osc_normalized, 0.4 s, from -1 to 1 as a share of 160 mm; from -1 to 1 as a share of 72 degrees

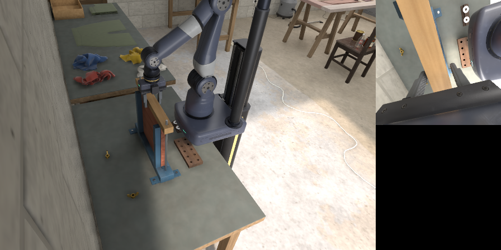R 310 8 1084, 0 0 -100, -100 -2 0, 56. Base. Camera 594 901 1789, -35 -66 -67, -91 41 7

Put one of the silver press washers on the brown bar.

[-0.003, 0.002, 0.274, 0.000, 0.000, 0.000, -0.01, 0.000, 0.000, 0.000]
